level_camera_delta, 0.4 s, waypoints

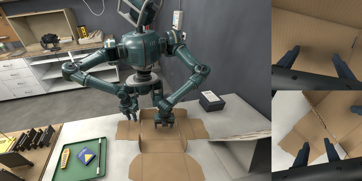R -83 624 518, 14 99 -9, 86 -16 -49, 37. L 110 681 489, 2 99 14, 100 -1 -5, 83. Base. Camera 711, -6 61 79, 100 10 0

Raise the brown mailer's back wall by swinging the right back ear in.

R505477455512547506532 L523508488478501501497 B500500500
